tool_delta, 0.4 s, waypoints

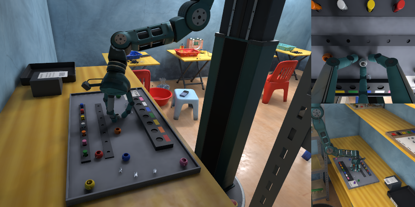R -118 370 613, 0 100 0, 18 0 98, 31, tips 0 -24 152, 20 12 153, -20 12 153. Base. Camera 394, 2 46 89, 100 -5 0

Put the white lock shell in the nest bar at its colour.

R500500496500501500491t500505500i495497500m505497500 B500500500
